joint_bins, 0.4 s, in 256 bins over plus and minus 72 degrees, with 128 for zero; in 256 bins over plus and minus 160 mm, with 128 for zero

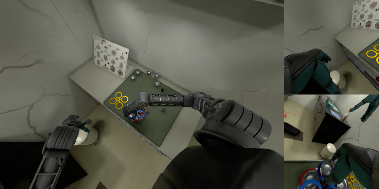R joints 1 40 -31 120 43 -62 -21, 392 -139 956, 4 -7 -100, 50 86 -4, 33, tips 15 12 124, 15 77 125, 7 43 71, -10 40 63. L joints 49 37 -61 115 28 -87 63, 527 102 1107, 0 0 -100, -100 0 0, 96, tips 15 12 123, 21 -106 124, 4 -106 125, -13 -107 122. Torso joints 529. Base. Camera 201 -48 1673, 29 -35 -89, -76 -65 0

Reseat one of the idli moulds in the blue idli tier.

124 130 129 134 119 133 130 49 128 129 128 128 127 128 128 128 125 128 128 125 128 128 128 128 128 128 128 255 128 128 128 128 128 128 128 128 128 128 128 128 128 128 128 128
